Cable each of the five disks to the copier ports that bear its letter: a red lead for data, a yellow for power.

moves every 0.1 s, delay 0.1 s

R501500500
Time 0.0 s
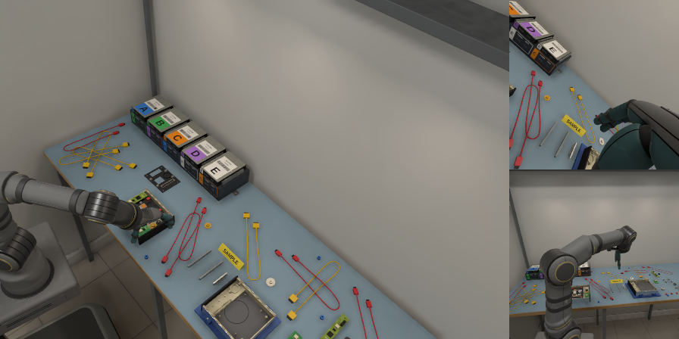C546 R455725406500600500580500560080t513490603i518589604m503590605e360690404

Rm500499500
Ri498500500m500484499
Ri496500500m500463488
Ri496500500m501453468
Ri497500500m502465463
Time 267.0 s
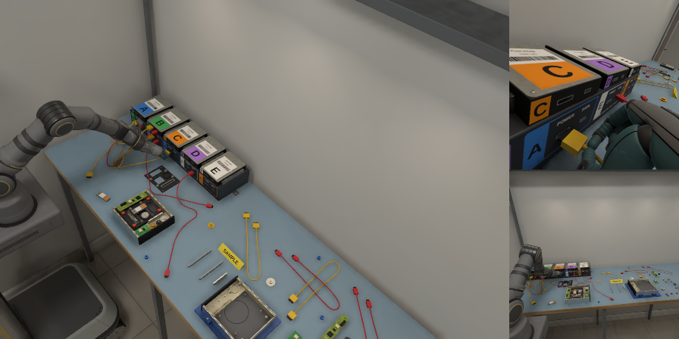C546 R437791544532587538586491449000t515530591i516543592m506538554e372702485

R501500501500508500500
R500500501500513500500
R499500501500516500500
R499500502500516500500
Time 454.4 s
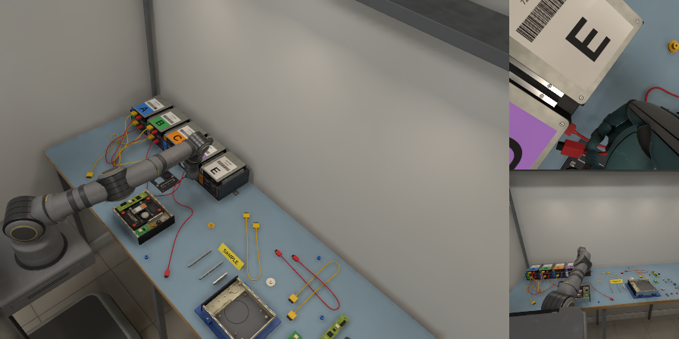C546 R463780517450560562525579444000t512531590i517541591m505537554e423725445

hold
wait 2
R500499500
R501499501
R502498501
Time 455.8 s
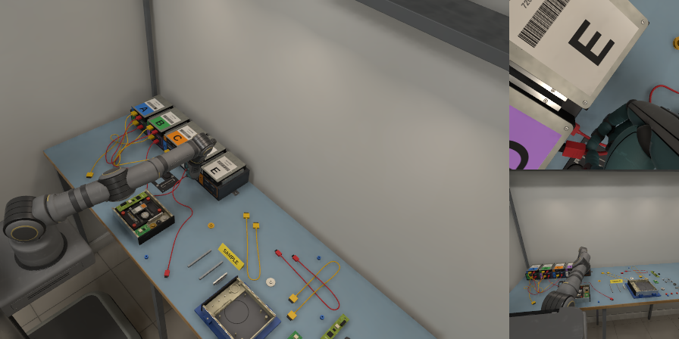C546 R464779518450558565521580444000t512531590i517541591m505537554e422728447

R497498502501525499500i500493495
R495499503501525499500t504508496i501492495
R494499504501523499500t504508496i502492494m500501499
R496500506501517499500
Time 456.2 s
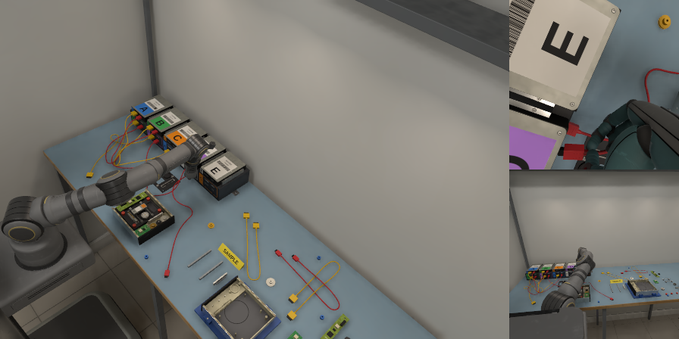C546 R463779518466558574508580441000t511531590i516541592m505537554e424722439

R498501507501510499500
R500501506502503499500
R501500505501499499500
R502500504501498499500
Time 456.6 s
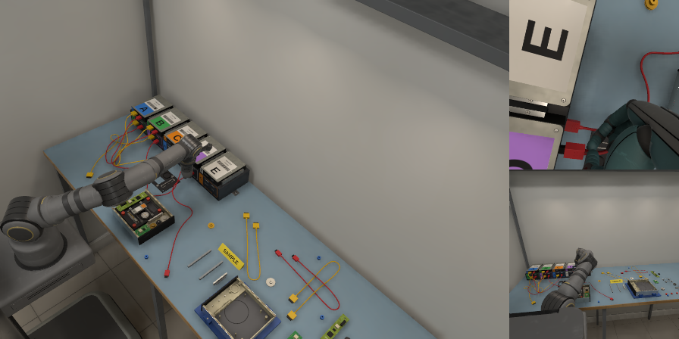C546 R462779520478557579501581441000t511532590i516542592m505538553e424719436

hold
hold
hold
R501500500
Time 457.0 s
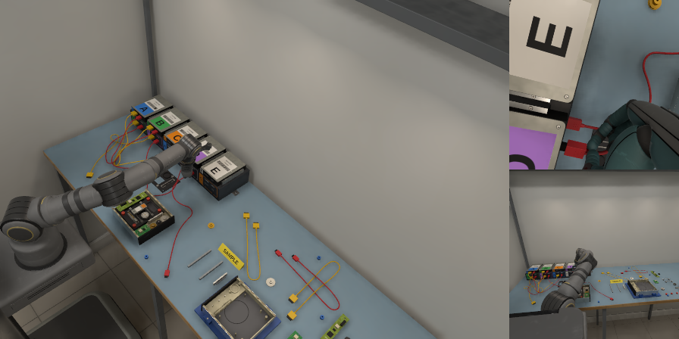C546 R462779520477557579502581442000t511532590i516542591m505538553e424719436

R499500498
R498500497
R497500496
R497500496
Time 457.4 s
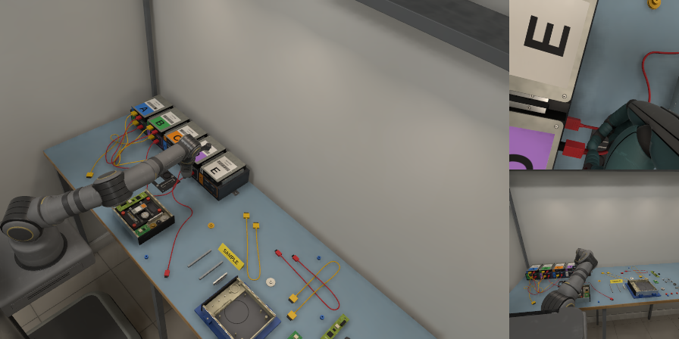C546 R461779520477557579503582442000t511532590i516542591m505538553e424719435

Rt504507496i502492495
Rt504504498i501495497
Rm500499501
hold
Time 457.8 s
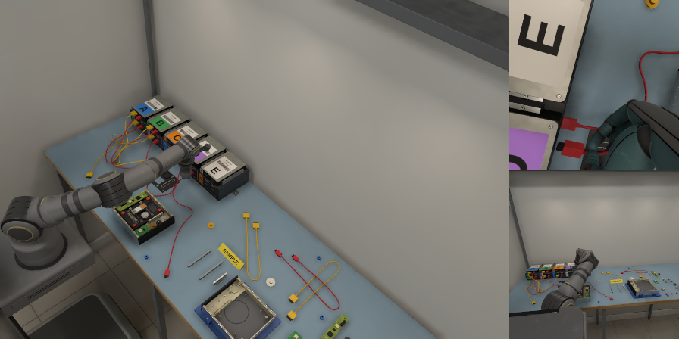C546 R461779519477557579503582442000t511531590i516541592m505538553e424718434

hold
R500499500497498498500m500500501
R500499500493496496500
R501498501487492491500
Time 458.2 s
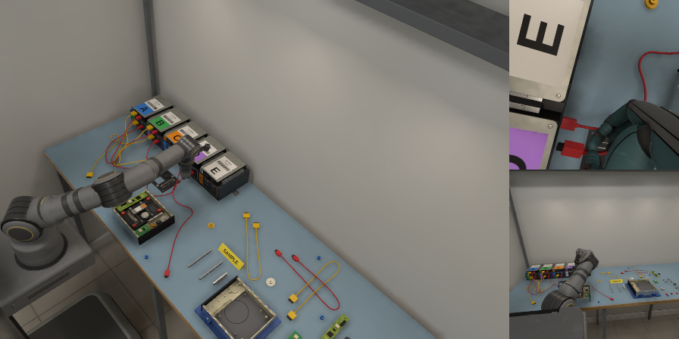C546 R461779519477558578504581441000t511531590i516541592m505537554e424718434

R501497501481489486500m500500501
R501496501476487482500
R501495501473487479500
R501495501472487477500
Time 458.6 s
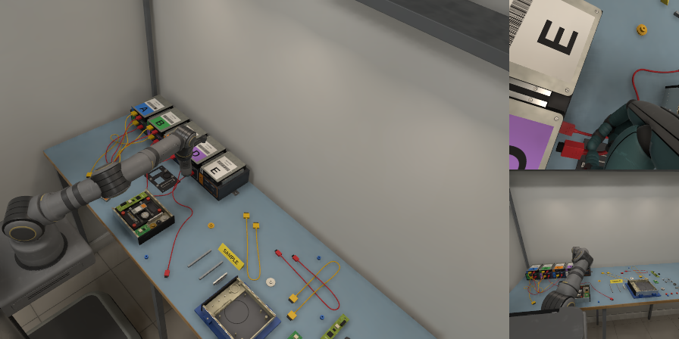C546 R461779519478574563521567429000t511531590i516541592m505537555e421716441

R501495501473488475500t504505498i501495497m500500499
R500495501474489474500t504506497i501494496
R500496500475490473500t504505498
R499496500475491473500t504506497m500501499
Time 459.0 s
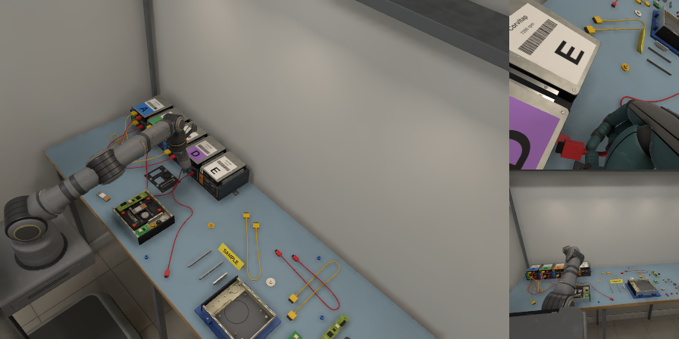C546 R462779518492592537543537418000t512531590i517541591m505537554e415715452

R499496501477492472500
R499497500478493471500t503505498i500496497
R499498500480494471500t503504498m500499501
R499499500483495474500
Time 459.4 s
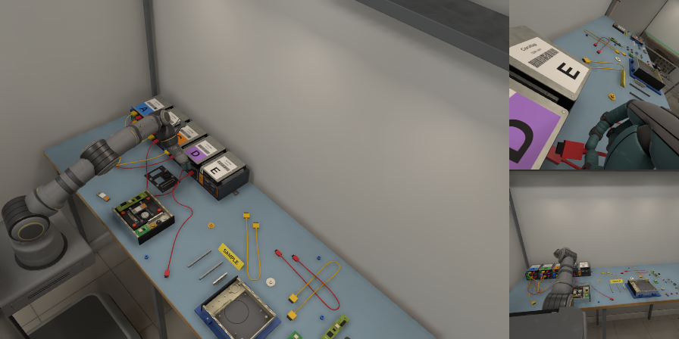C546 R462778518518597514556502417000t512531590i518541591m505538553e409714460

R499499500487497479500
R499499500492498486500
hold
hold
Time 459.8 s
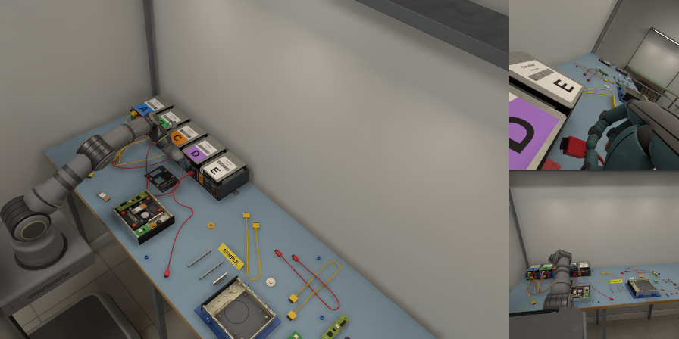C546 R462778517538593502557479421000t512531590i518541591m505537554e404715465

R501500499m500500501
hold
hold
hold
R499500497501500501500
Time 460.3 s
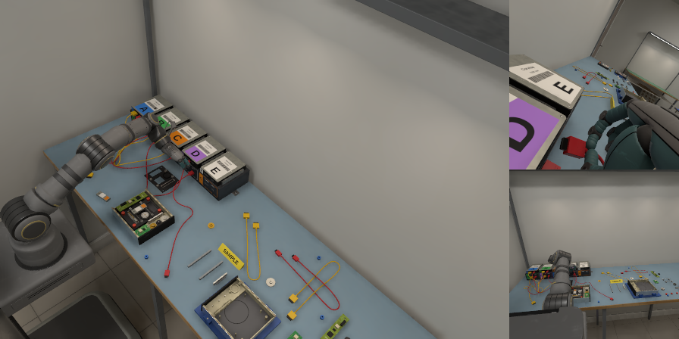C546 R463778517539592501557477421000t512531590i518541591m505537555e404715466

R498501493503500502500
R497504484508500502500
R497508475513499502500
R501515468517500499500
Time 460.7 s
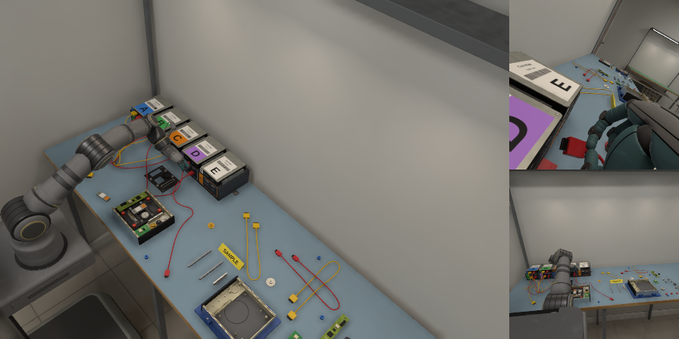C546 R462778515538592505557481420000t512531590i518541591m505537555e405713464

R506521464517502496500t503505498m500500499
R512526465514505495500t503506497i499495496
R517530468511507495500t503505498i499496497m500501498
R519531473507508497500t503504498m500500499
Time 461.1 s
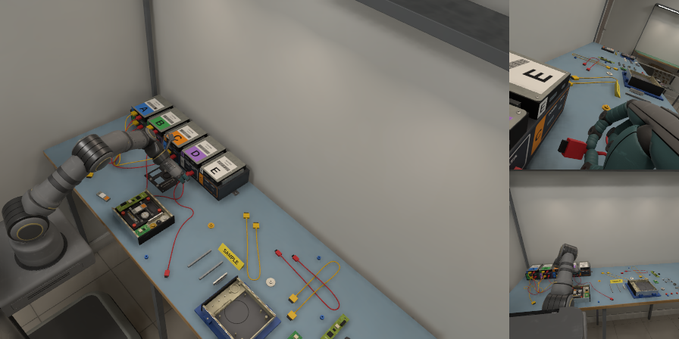C546 R464784506542589520555492417000t513531590i518541591m505537554e407705455

R519531478504507499500
R516529483m500500501
R513526488500502501500
R510522492500499501500
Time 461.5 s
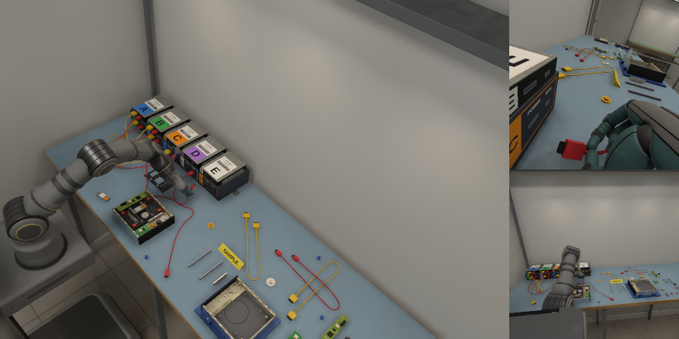C546 R469794499545587521549495413000t512531590i517541591m505537554e410707453

R507517495
R505512496
R503507498500499500500
R502504498
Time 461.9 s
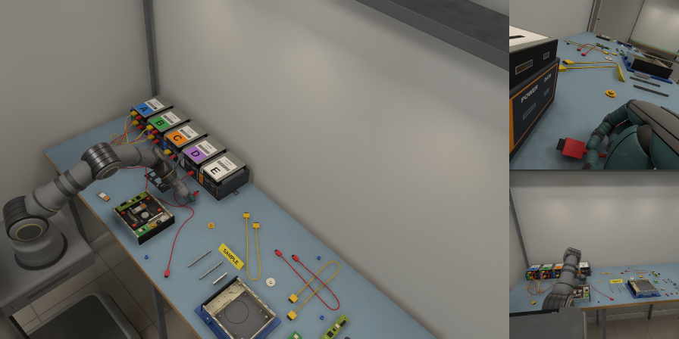C546 R471799498544587521550496414000t512531590i517541591m505538554e412711453

hold
hold
hold
Rt503505498
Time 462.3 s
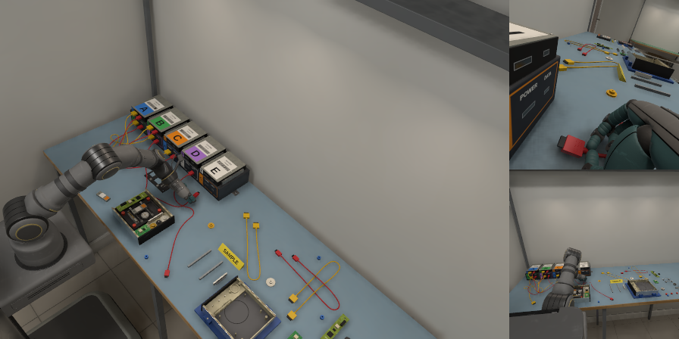C546 R472800497544587521550496414000t512531590i517541591m505538554e412711453

R500500500
Rt503499501i499503500m500499502
Rt502486503i497518503m500500505
Rt501479503i496528502m500500505
Rt499478502i497525501
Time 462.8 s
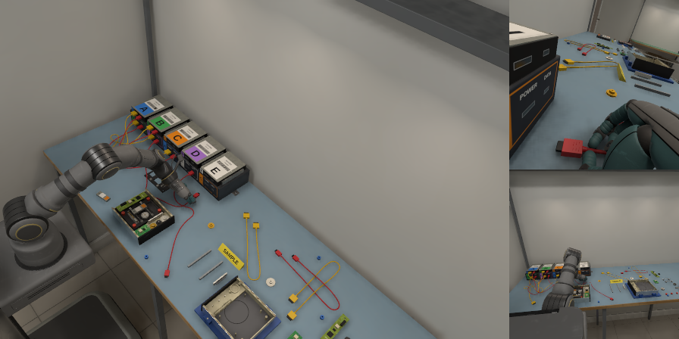C546 R472799497544587521550495414006t514526592i515551593m505537558e412711453

Rt498480501m500499504
Rt498484498
Rt498487499
hold
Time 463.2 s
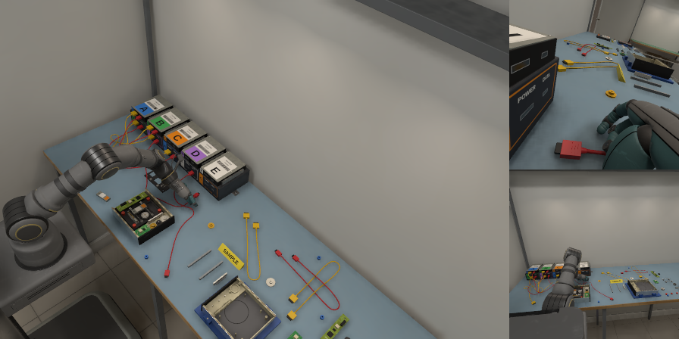C546 R472799497544587521550496414034t514507592i513571593m505536562e412711453

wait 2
Rt497497499
hold
Rt498499499
hold
R500501501t498500499
hold
Rt498500499
Rt499501499
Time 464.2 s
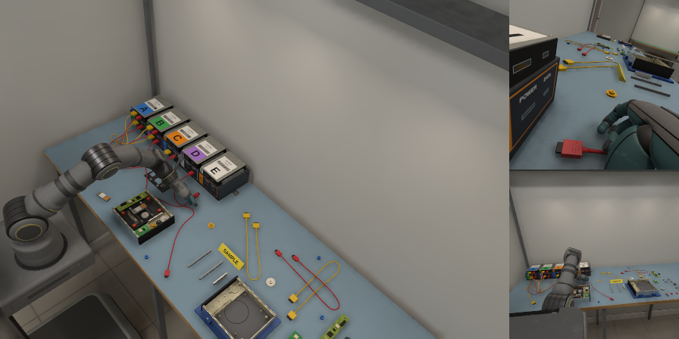C546 R472799497544587521550496414036t514504592i513571593m505536562e412711453

hold
R500500500t500502499
R500499499
R500497499t501501499
R500490499t502501499
R500482499t499504499i500498498
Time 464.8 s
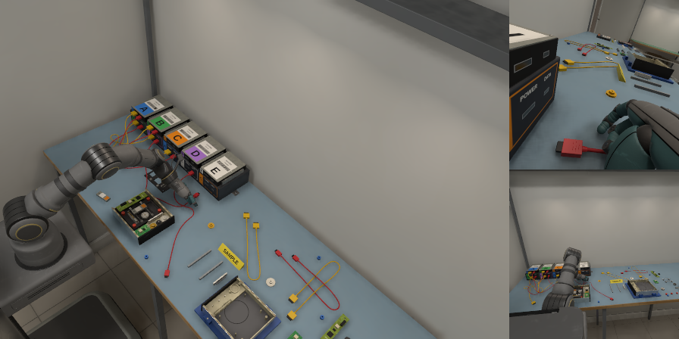C546 R472799497544587521550496414034t514507591i513571593m505536562e412711453

R498477498t499510499i501492498
R495476497t499512500i501489499
R490479495t500512500i501489500
R487482494t501508500i501495500
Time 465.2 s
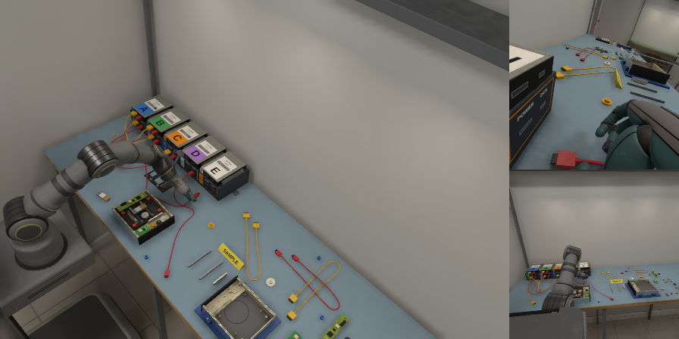C546 R471793497544587521551496414019t514517591i514562592m505536562e411707452

R486486493t501505500i501495500
R487488493t499496500i500498499
R489491494t499496499i501494498m500500498
R492494496t500499500i500498500m500501500
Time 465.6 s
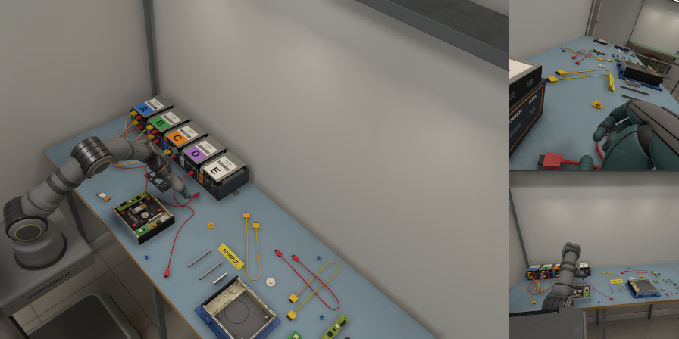C546 R467788495544587521551496414012t514521591i514556591m505536562e408702449

Rt501503500
Rt501504500m500500501
R500499499t500502499i500498499
Rt500501500i500500501
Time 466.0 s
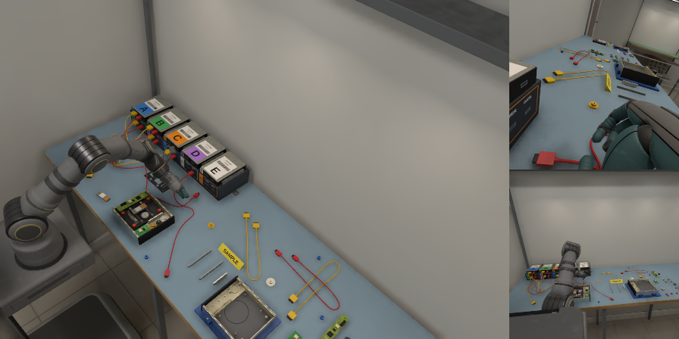C546 R465787494544587521550496414009t515523590i515554591m505536562e407700448

Rt500501499i500498499
Rt500501500i500501500
R501500500500499500500
R502502501500496500500
R505506502500492500500
R511513504500484500500
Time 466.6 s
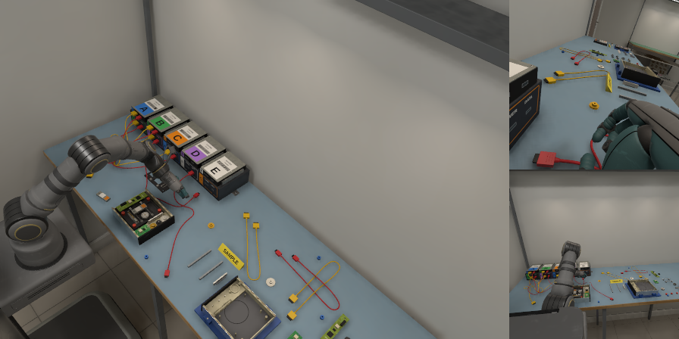C546 R465787494543587522552495415008t515524590i515555591m505536562e407700448

R516519506500476500500
R518524508500472500500
R517526508500472500500e512508491
R513524506500478500500
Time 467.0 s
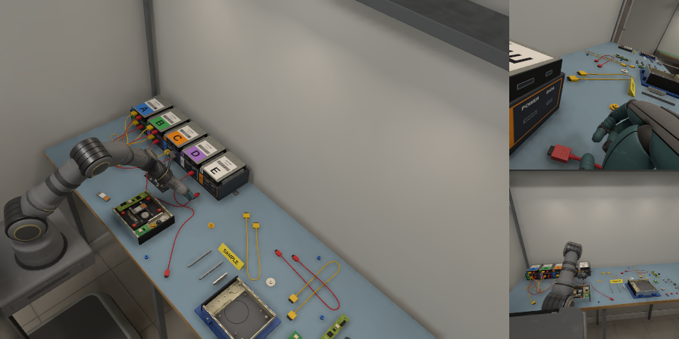C546 R470793497538587531570495429008t515524590i515555591m505536562e409701447

R508521503500485500500
R505516501
R502510501
R501506501
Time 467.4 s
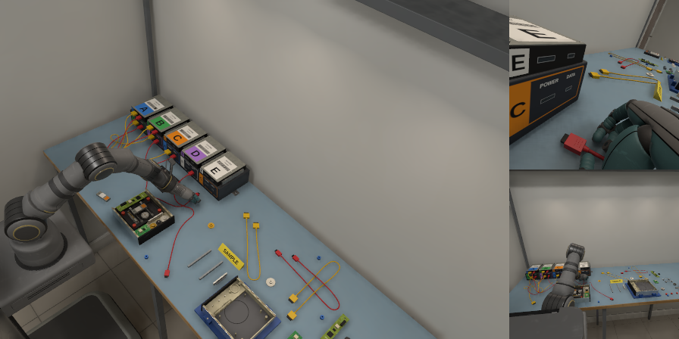C546 R472799498532587536580495441008t514524590i515555591m505536562e412704446

Rt500502500i500498500
Rt500504500i500496500
Ri500496501
Ri501495501
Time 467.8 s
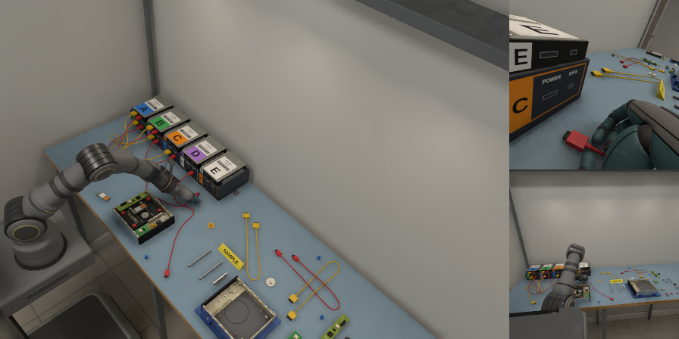C546 R472800498532587537581495441006t515526590i515552591m505536562e412704446

Ri501495500
Ri501494500
R501501499500500500500t499497501i500494500
Ri500495499
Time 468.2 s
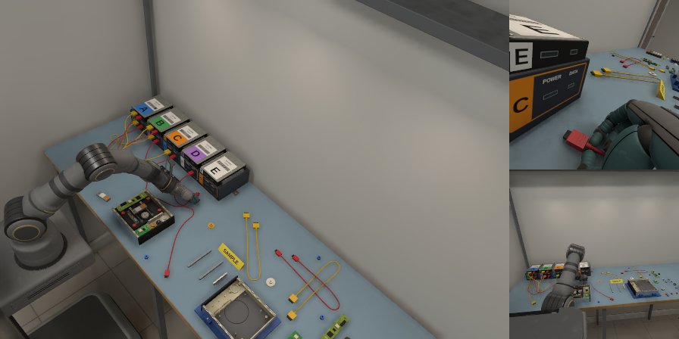C546 R472800498532587537581495441001t515528590i516546592m505536562e412704446

Ri501495499
Ri501495498
Rt499501500i500499499
Rt500505499i501497498m500500499
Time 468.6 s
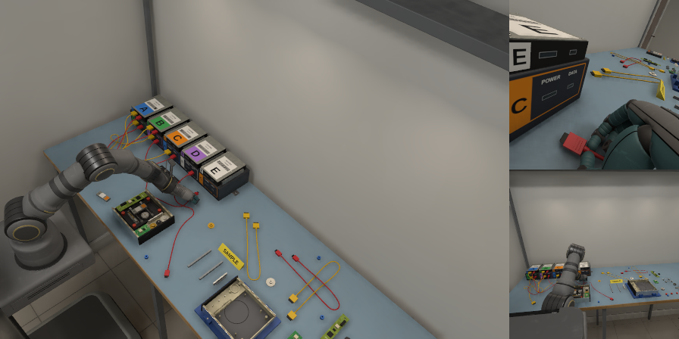C546 R472800498532587537581495441000t515526590i516541591m505536562e412704446

Rt500508497i501494496m500500497
Rt500508497i501493495
Rt500508497i501493495m500500497
R501497500m500500497
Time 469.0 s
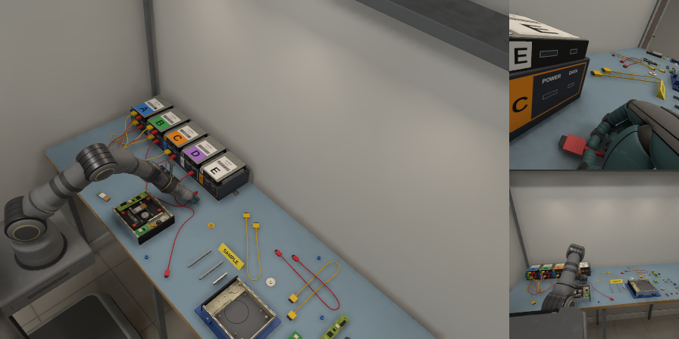C546 R472800498532587537581495441000t515528589i517540591m505536559e412704446

R500494501
R498487502m500500497
R496482503t500506499i501495497
R495481503t500504499i501496498m500500497
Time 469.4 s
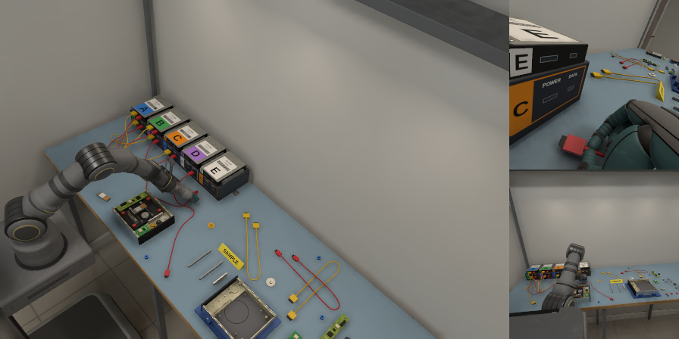C546 R472798498532587537581495441000t515529590i516540591m505537556e412704446

R496483503m500501498
Rm500501499
R499494501
Rm500500501
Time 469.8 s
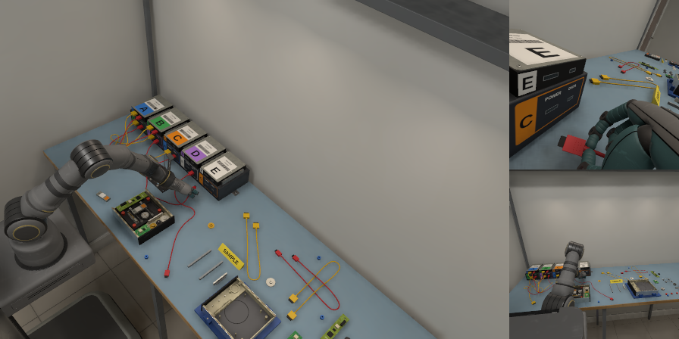C546 R471794499532587537581495441000t515529590i518541591m505537554e410701445

hold
hold
R498498501502500501500t500505498i500495496
R496494503505499501500t500506498i500494496m500500499
R490487507512498502500
